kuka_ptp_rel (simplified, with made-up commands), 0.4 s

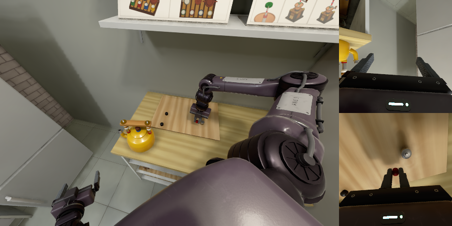R joints 105 84 -124 101 -71 -2 -11, 386 -458 63, 0 0 -100, -88 -47 0, 16. L joints -42 10 -3 132 0 -28 0, 426 201 86, 88 -9 -47, 16 98 9, 110. Torso joints 799. Base. Head -35 48. Camera 117 -48 649, 55 -38 -74, -57 -82 0

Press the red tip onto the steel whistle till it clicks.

R: PTP_REL {A1 0.03, A2 4.80, A3 0.91, A4 -0.68, A5 -1.30, A6 -0.71, A7 -2.69}
R: GRIP(0.0)
L: PTP_REL {A1 0.12, A2 0.02, A3 0.05, A4 -0.09, A5 -0.08, A6 -0.05, A7 0.10}
